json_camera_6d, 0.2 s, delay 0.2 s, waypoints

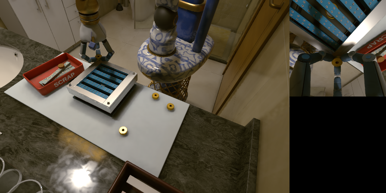R -179 -145 630, -4 64 77, -95 -27 17, 21, tips 0 -20 132, 15 8 132, -16 8 132. Camera 481, 4 -64 -77
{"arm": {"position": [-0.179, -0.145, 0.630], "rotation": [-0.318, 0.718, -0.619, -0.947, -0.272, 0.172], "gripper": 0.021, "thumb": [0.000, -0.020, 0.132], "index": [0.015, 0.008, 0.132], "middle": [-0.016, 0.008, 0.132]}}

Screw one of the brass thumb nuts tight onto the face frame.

{"arm": {"position": [-0.179, -0.147, 0.631], "rotation": [-0.957, 0.193, -0.217, -0.287, -0.742, 0.606], "gripper": 0.006, "thumb": [0.000, -0.017, 0.130], "index": [0.010, 0.006, 0.130], "middle": [-0.011, 0.007, 0.129]}}
